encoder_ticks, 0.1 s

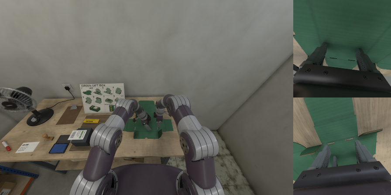R joints -12 40 35 68 0 38 -76, 504 -98 69, -1 -1 -100, -100 4 1, 69. L joints -15 57 24 68 44 34 -115, 504 -20 19, -2 -39 -92, 100 -5 0, 81. Torso joints 838. Base. Camera 23 2 818, 73 1 -69, 1 -100 0
1915,2505,2450,2816,2044,2475,1184,69,1875,2694,2321,2825,2547,2430,737,81,838,0,0,2048

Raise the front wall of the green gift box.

1916,2511,2449,2811,2045,2477,1183,69,1873,2708,2325,2815,2556,2424,727,82,837,0,0,2048
